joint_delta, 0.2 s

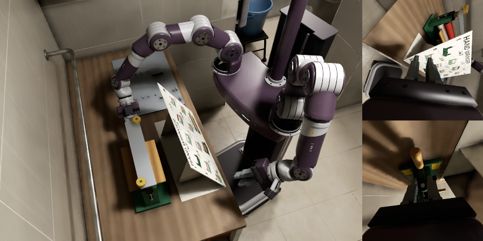R joints 20 50 27 68 -124 -59 45, 538 -196 82, 17 70 -70, -96 26 3, 25. L joints 51 -1 45 116 -112 -54 -89, 344 274 198, 53 -53 -66, 13 -72 68, 22. Torso joints 713. Base. Camera 746 582 1170, -30 -52 -80, -85 53 -3

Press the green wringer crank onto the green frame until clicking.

R504503497496492494501511 L499499500501500500500500 B500500499
